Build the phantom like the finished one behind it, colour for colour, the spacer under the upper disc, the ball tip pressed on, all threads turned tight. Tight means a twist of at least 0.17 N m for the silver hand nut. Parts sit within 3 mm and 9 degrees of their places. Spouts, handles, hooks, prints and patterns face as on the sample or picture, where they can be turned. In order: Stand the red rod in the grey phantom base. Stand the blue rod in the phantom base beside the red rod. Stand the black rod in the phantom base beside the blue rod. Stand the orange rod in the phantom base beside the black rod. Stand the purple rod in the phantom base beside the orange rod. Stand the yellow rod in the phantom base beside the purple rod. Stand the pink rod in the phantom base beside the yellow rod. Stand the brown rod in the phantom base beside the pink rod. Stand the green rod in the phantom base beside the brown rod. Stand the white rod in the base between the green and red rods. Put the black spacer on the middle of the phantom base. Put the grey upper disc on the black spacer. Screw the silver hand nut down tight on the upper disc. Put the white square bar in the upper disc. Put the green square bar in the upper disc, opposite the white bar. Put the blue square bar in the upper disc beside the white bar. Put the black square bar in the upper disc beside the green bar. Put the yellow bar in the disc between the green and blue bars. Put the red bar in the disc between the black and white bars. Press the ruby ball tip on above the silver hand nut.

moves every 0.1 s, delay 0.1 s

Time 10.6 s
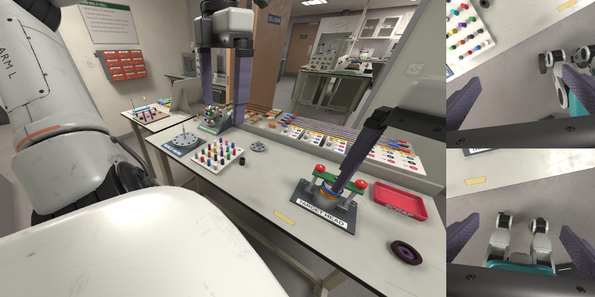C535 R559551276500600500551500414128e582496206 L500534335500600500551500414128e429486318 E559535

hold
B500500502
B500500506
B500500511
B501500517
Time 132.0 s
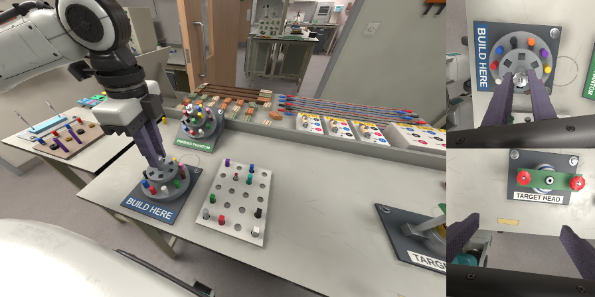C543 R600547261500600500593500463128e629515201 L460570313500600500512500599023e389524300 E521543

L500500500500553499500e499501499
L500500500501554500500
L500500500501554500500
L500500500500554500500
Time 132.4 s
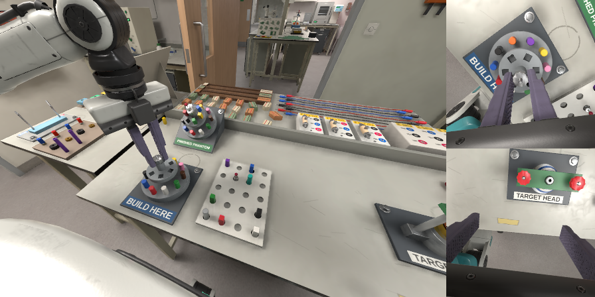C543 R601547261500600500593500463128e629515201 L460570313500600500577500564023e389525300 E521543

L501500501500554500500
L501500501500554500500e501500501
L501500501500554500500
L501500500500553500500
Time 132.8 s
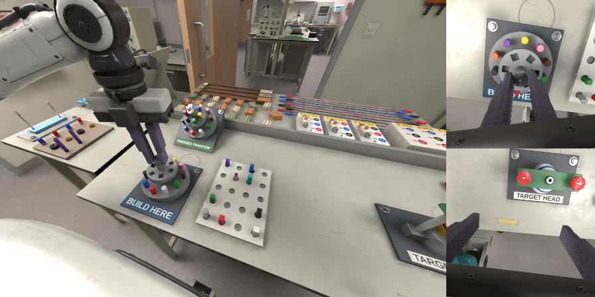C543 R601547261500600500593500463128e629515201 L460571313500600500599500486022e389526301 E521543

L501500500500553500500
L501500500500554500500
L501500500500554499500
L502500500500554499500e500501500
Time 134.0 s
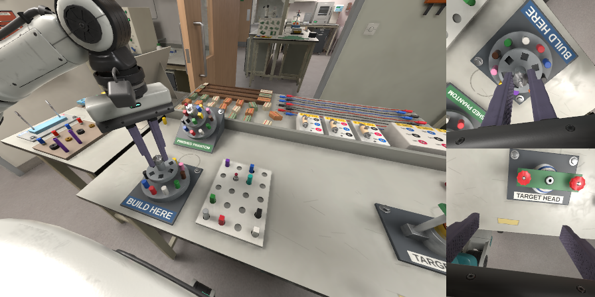C543 R601547261500600500593500463128e629515201 L459571313500600500414500450022e390530303 E521543

L501500499500554500500
L501500499500554500500e501502501
L501500499500554500500
L501500499499554500500
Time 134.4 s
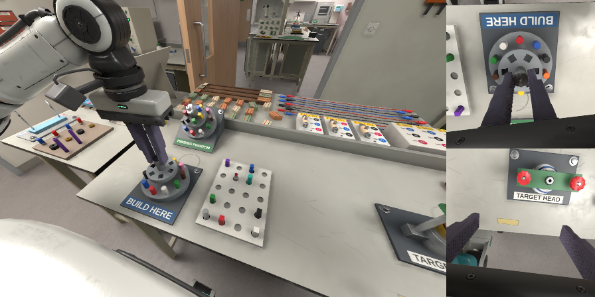C543 R601548261500600500593500463128e629515201 L460571313500600501405500530022e391532303 E521543

L501500499499554500500e500503501
L501500499500550500500
L500500499500531500500
L500500499500511500500
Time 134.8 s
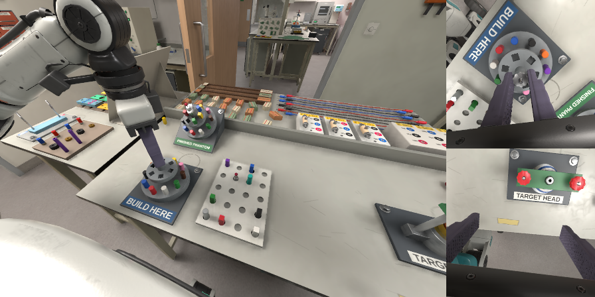C543 R601547261500600500593500463128e629515201 L460571313500600500455500589022e392533304 E521543

hold
hold
L500500500500500500512
hold
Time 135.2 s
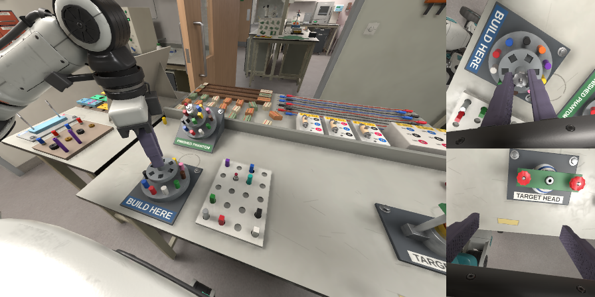C543 R601547261500600500593500463128e629514201 L460571313500600501465500594022e391534304 E521543

hold
hold
L500500500499487500500
L500500500499465500500
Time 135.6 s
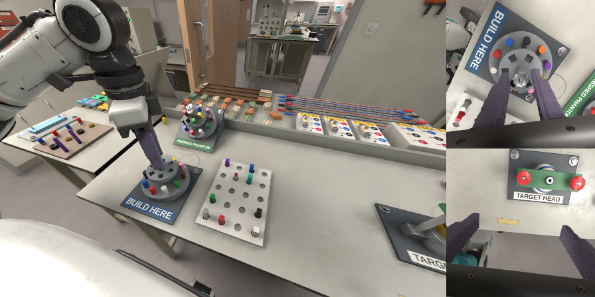C543 R600547261500600500593500463128e629514201 L460571313500600500462500593034e391534304 E521543

L500500500500451500500
L500500500500447500500e497494497
L500500500500446500500
L500500500500446500500
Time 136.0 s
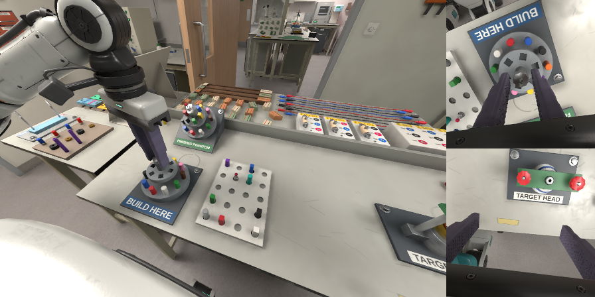C543 R600547261500600500593500463128e629515201 L460571313500600500410500543034e391532304 E521543

L500500499500446500500
L500500500500446500500
L500500500500446500500e499495498
L500500500500446500500
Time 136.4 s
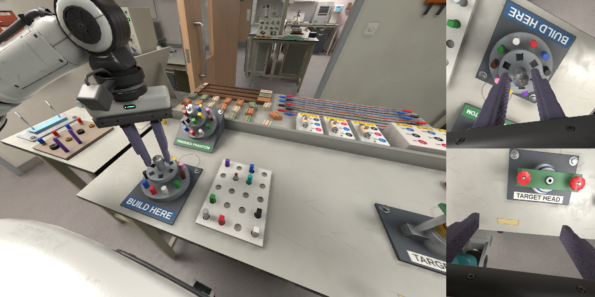C543 R600548261500600500593500463128e629515201 L460571313500600500407500462034e390531303 E521543

L500500500500447500500
L500500500500447500500
L500500500500446500500
L500500500500446500500e499494498
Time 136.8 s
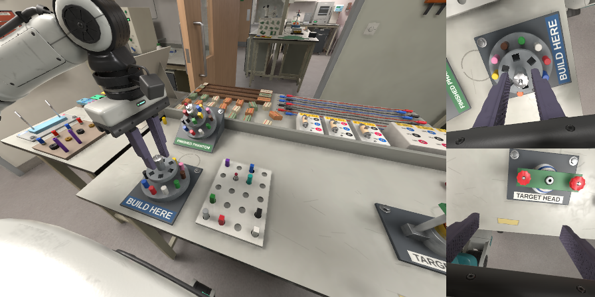C543 R601547261500600500593500463128e629514201 L460571313500600500465500406034e390530302 E521543

L500500500500446500500
L500500500500446500500
L500500500499446500500
L500500500499446500500
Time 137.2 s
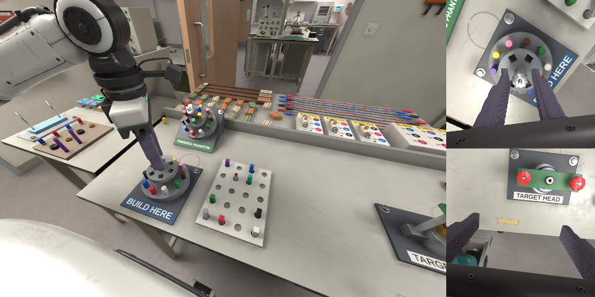C543 R600548261500600500593500463128e629515201 L460571313500600500545500411034e390528302 E521543

L500500500500446500500
L500500500500447500500e498494497
L500500500500447500500
L500499500500446500500
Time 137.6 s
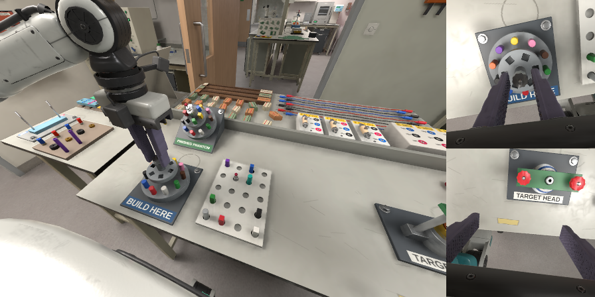C543 R600548261500600500593500463128e629515201 L460571313500600500596500473034e389527301 E521543

L501500500500446500500
L500500500500446500500
L500500500500446500500
L500500500500446499500e498494496
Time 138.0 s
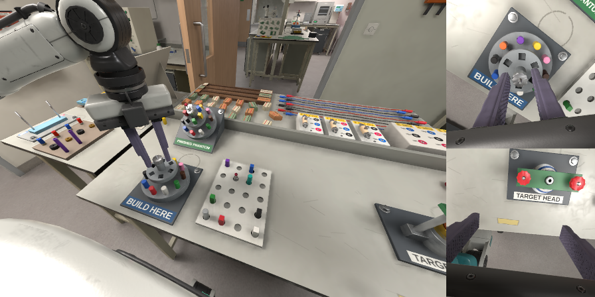C543 R600548261500600500593500463128e629515201 L460571313500600500585500553034e389526301 E521543

L500500500500446499500
L500500500500446500500
L500500500500459500500
L500500500500481500500
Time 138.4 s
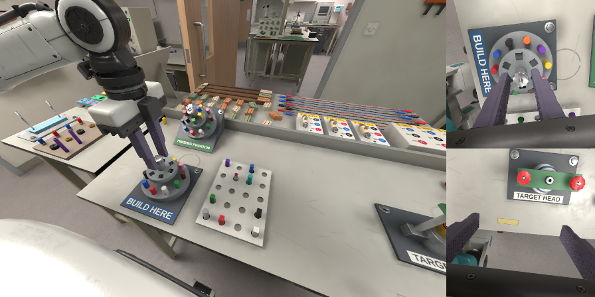C543 R601548261500600500593500463128e629515201 L460571313500600500521500598034e389524300 E521543

L500500500
hold
L500500500500500500482
hold
hold
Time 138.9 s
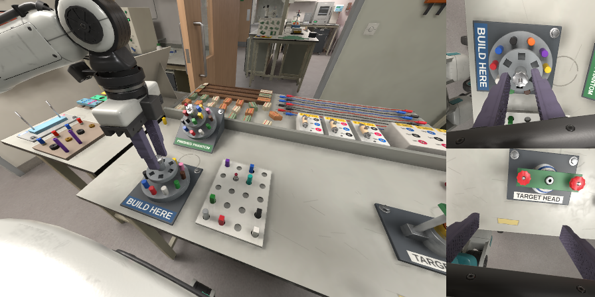C543 R600548261500600500593500463128e629515201 L460571313500600500511500599034e389524300 E521543

hold
hold
L500500500500500500492
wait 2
L500500500500523500500
L500500500500546500500
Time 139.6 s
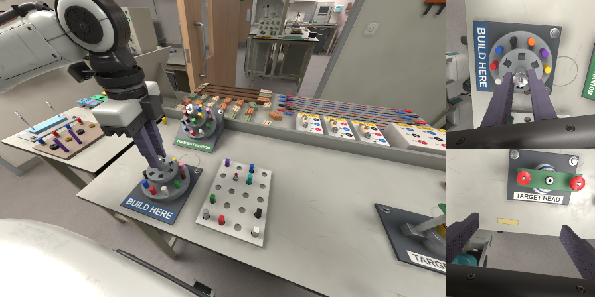C543 R600548261500600500593500463128e629515201 L460571313500600500516500599023e389524300 E521543

L500500500500554500500
L500500500500554500500
L500500500500554500500e500500500
L500500500500554500500
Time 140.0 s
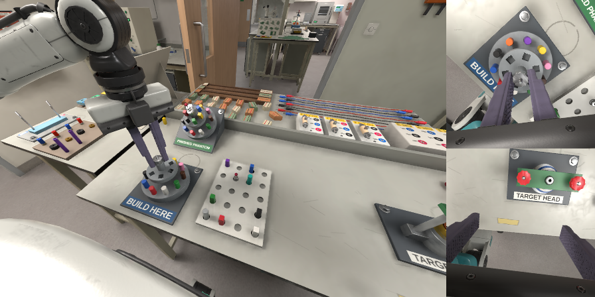C543 R600548261500600500593500463128e629515201 L460571313500600500583500556023e389526301 E521543

L501500501500554500500
L501500501500554500500
L501500501500553500500
L501500501500553500500e500502501
